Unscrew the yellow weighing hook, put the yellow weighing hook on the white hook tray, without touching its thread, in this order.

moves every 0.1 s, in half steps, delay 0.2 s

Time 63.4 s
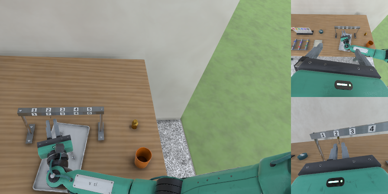C550 R439697369452492587588500548014e551673299 L441613278488563577599514504110e445637163

R510500510503412500500e613474663
R506504511502424499500
R504504512499444498500
R501506512499464498500
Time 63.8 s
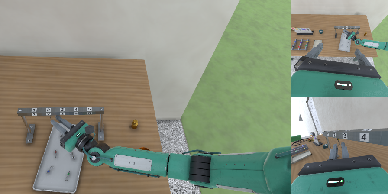C550 R441696371410490543543500590014e576670330 L441613278488563577599514504110e445637162

R495502506499480498500
R489500506
R488500504
R488500504
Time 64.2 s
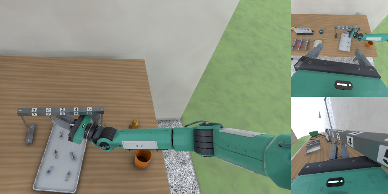C550 R440697372404491527527501596014e575662343 L441613278488563577599514504110e445637163

R484502499
R486500498
R493500498
hold
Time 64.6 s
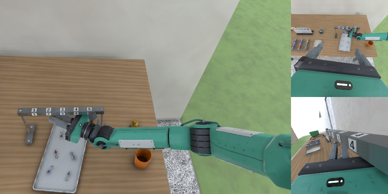C550 R436697373404491527527501596014e571661343 L441613278488563577599514504110e445637163

hold
hold
R501500502501500502486
R500502500
hold
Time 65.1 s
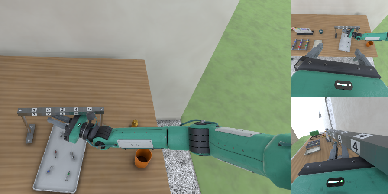C550 R436697372404491527527500596003e571661343 L441613278488563577599514504110e445637162

hold
R500500500500510500500
R500500500500530500500
R498498501500552500500
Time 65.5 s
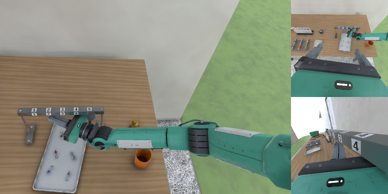C550 R436697373406491532532500595001e571662341 L441613278488563577599514504110e445637162

R501498504501570502500
R504500505501582502500
R505502506500590500500
R505504504499590498500 L503502500
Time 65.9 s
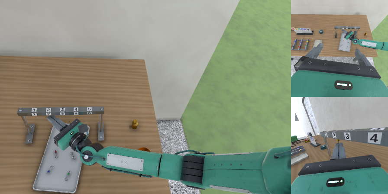C550 R436697373435491575576501565001e560674311 L441613278488563577599514504110e445637162

R504506502499574498500
R504506499499552498500
R504506499499528498500
L504500502
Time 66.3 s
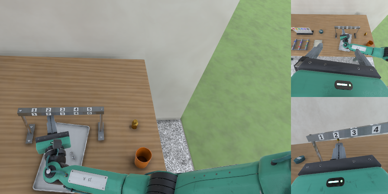C550 R437697373475491596597501525001e531661299 L441613278488563577599514504110e445637163

hold
R503506500
R503506500500500500513
R503504498
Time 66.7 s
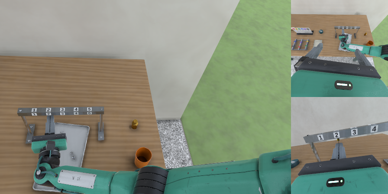C550 R437697373479491597598500521001e528658300 L441613278488563577599514504110e445637162

R504502495
R503496488
R508498481500494500500
R511502481500476500500
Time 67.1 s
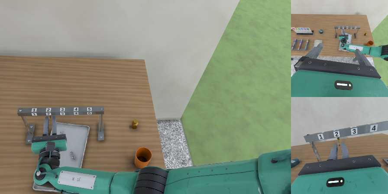C550 R437697372479491597598500521014e529659299 L441613278488563577599514504110e445637163

R515502486500454500500e619578487
R517500499501430502500 L506500501
R517496509501410502500
R514498512503406500500e654518636
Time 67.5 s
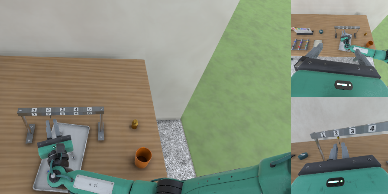C550 R439697369451491587587500550014e551673298 L441613278488563577599514504110e445637163

R509500508502414499500
R506502511500426500500
R504504512499446498500
R501506514500464497500
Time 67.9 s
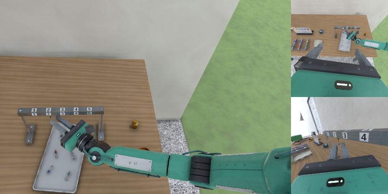C550 R441696371408490538538500593014e576670330 L441613278488563577599514504110e445637162

R495502509
R491500507
R487500503
R485500504
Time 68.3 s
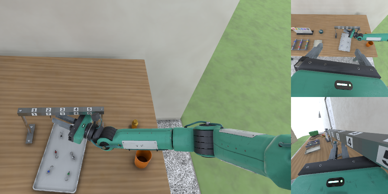C550 R440697373404491527527500596014e575662342 L441613278488563577599514504110e445637163

R484500499
R489500499
R494500499
hold
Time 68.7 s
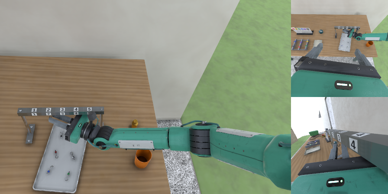C550 R436697373404491527527500596014e572662342 L441613278488563577599514504110e445637163

hold
hold
R502500499500500500486
hold
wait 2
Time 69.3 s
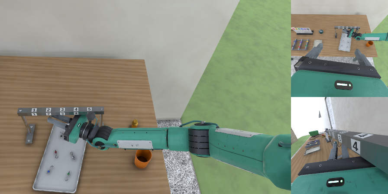C550 R436697372404491527527500596005e571662342 L441613278488563577599514504110e445637162

R500500500498510501500
R500500500500532503500
R500498503501554502500
R501498504501572502500e440556344
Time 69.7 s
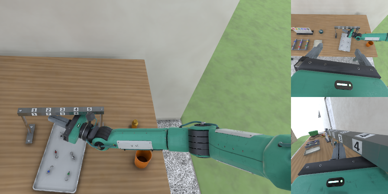C550 R436697372406491533533500594001e571666335 L442613278488563577599514504110e445637162

R502500506500584500500
R505502506500592500500
R505506504500588500500
R504506502499572498500
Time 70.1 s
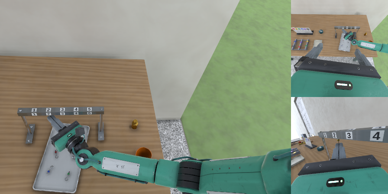C550 R436697373437491577577501563001e552672304 L441613278488563577599514504110e445637162

R503506500499548498500
R503506500499524498500
hold
hold
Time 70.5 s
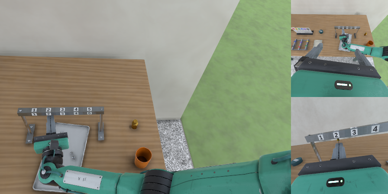C550 R437697373478490597598501522001e528658300 L441613278488563577599514504110e445637163

R503506500
R503504500499500498513
R503504498
R504502495
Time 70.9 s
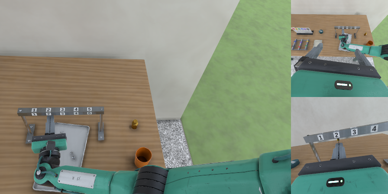C550 R437697373479491597598500521001e528658300 L441613278488563577599514504110e445637162

R505498486
R508500481500494500500
R511502481500474500500
R513500487501454502500
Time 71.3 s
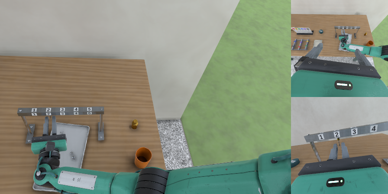C550 R437697371478492597597500523014e531661297 L441613278488563577599514504110e445637162

R517500499501432502500
R517498509501410502500
R516500511503406500500
R510500510503414500500e611470670
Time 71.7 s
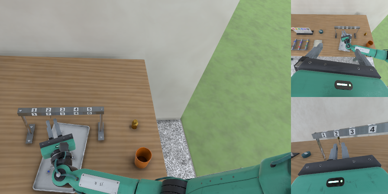C550 R439697370444491582582501557014e561675305 L441613278488563577599514504110e445637163

R506502511500428500500e565436672
R503504510499446498500e529428642
R501504512500464497500e504440593
R495502509e490466546
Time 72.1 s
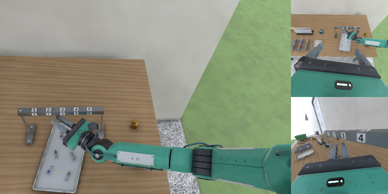C550 R441696371408490538538500592014e576666337 L441613278488563577599514504110e445637162

R491500507e485486517
R488502504e484496502
R487500503e482496499
R484500499e480498498
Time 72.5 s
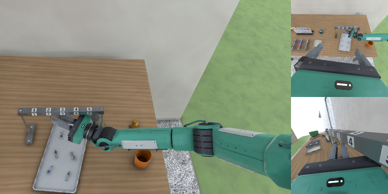C550 R439697373404491527528500596014e574661343 L441613278488563577599514504110e445637163

R486500498e485498497
Re492500499
hold
hold
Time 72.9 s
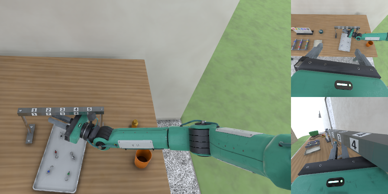C550 R436697373404491527527500596014e571661342 L441613278488563577599514504110e445637163

hold
R503502500500500500486
hold
hold
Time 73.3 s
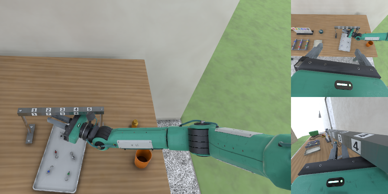C550 R436697372404491527527500596001e571661343 L441613278488563577599514504110e445637162

R501500502
R500500500500510500500
R498498501498532501500
R498498501500554503500
